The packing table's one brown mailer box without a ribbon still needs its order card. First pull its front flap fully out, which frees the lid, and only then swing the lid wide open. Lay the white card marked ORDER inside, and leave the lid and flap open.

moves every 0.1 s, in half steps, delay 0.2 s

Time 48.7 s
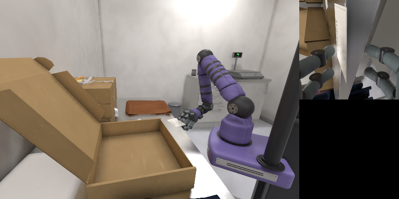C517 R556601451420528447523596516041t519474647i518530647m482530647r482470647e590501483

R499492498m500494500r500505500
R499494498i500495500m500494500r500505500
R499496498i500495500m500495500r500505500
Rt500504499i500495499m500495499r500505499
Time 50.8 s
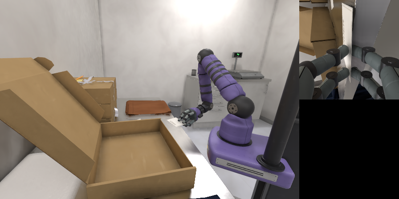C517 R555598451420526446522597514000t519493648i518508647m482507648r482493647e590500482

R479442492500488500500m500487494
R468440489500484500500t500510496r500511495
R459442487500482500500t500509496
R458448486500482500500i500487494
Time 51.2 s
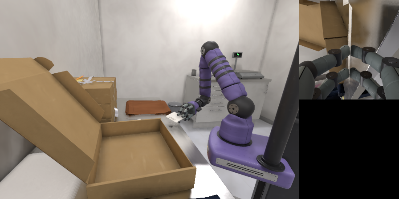C517 R552586449424526440521597516000t519496646i518507646m482505646r482494645e591490472

R467464488498486501500
R481478493499492503500
R492490498
hold
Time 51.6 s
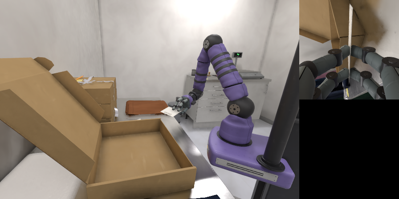C517 R544577447432526432519597518000t519496646i518507646m482505646r482494645e590483461

hold
hold
hold
hold
hold
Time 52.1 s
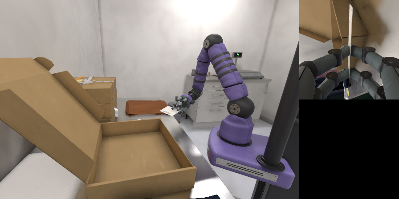C517 R543576446432525431518597518000t519496646i518507646m482505646r482494645e590482460

hold
R500502500
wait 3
R494492494500498500500
R486484485i500486493m500489495
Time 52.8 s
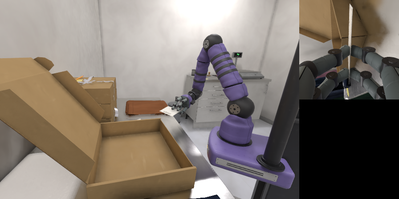C517 R543576446432525431518597518000t519496646i518507646m482505646r482494645e590483460

R472474473502494499500
R458468458502490496500
R445466437507488493500
R437466421513490490500
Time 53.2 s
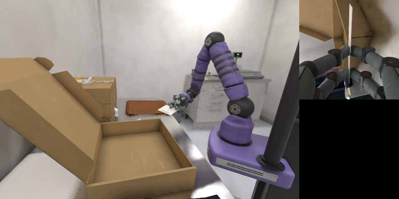C517 R540573443434526429518597519000t519496646i518507646m482505646r482494645e590480456

R434472411516492488500
R434478407518494487500
R432484405519496486500
R433490403521498485500
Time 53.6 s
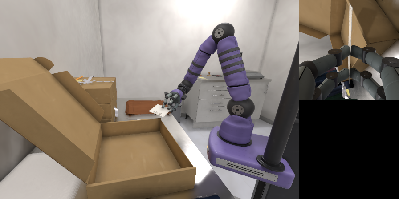C517 R527566427442537427523593529000t519496646i518507646m482505646r482494645e592473439

R435496402523502484500
R438502402523504484500
R438510402523504484500
R438518402523504484500
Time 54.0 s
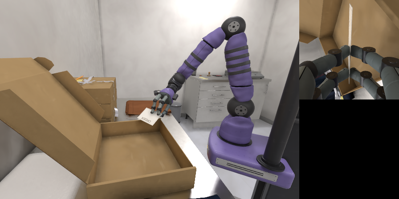C517 R510565403450556434534583545000t519496646i518507646m482505646r482494645e596470426

R441526405521506485500
R445536410519506486500
R453548423513506490500
R464556442507506493500
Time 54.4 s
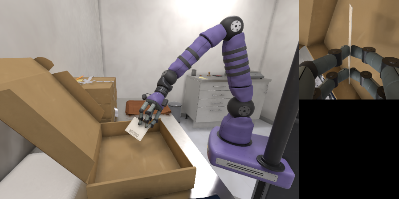C517 R497570382456572446545569556000t519496646i518507646m482505646r482494645e590471420

R482552467
R492546484
R500536500
R507530507500502500500
